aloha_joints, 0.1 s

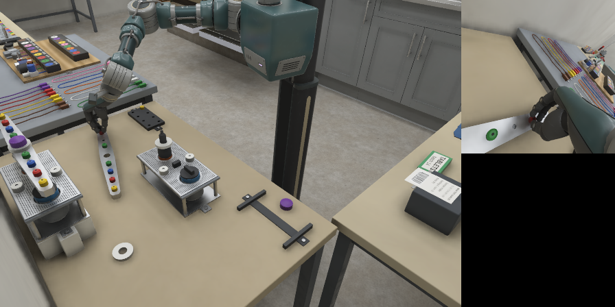R joints 91 29 -107 90 56 -88 114, 615 -122 838, 0 0 -100, 68 -73 0, 2, tips 14 36 124, 25 53 125, 6 53 124, -10 42 59, -21 40 54. Torso joints 623. Base. Camera 666 937 1458, -36 -71 -60, -89 46 -1
[1.585, 0.506, -1.859, 1.572, 0.974, -1.530, 1.988, 0.02, 0.014, 0.036, 0.124, 0.025, 0.053, 0.125, 0.006, 0.053, 0.124, -0.010, 0.042, 0.059, -0.021, 0.040, 0.054, 0.623, 0.000, 0.000, 0.000]

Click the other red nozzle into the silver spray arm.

[1.565, 0.505, -1.872, 1.567, 0.966, -1.519, 1.994, 0.00, 0.015, 0.041, 0.123, 0.023, 0.050, 0.124, 0.007, 0.052, 0.123, -0.010, 0.042, 0.059, -0.021, 0.040, 0.054, 0.622, 0.000, 0.000, 0.000]
